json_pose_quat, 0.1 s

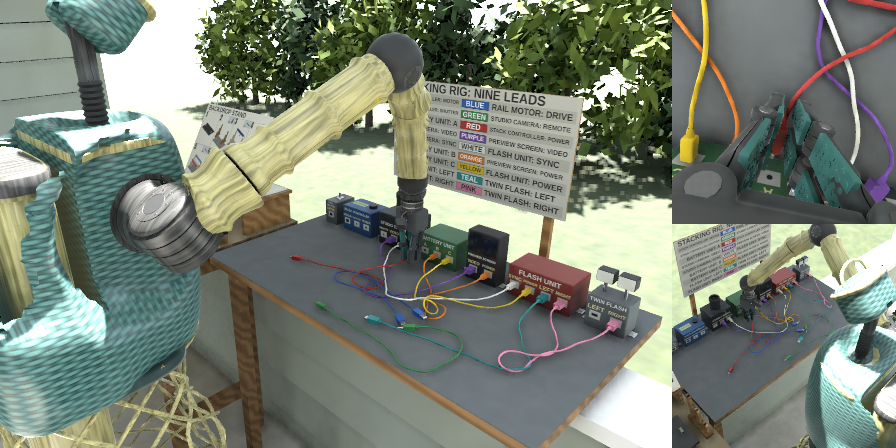R 806 -177 47, 1 0 -100, 3 100 0, 12. Base. Camera -338 -1051 739, 64 67 -38, 71 -70 -2
{"arm": {"position": [0.806, -0.177, 0.047], "rotation": [0.004, 0.016, 1.000, -0.002], "gripper": 0.012}, "base": [0.000, 0.000, 0.000]}

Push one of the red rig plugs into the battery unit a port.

{"arm": {"position": [0.814, -0.175, 0.048], "gripper": 0.000}}
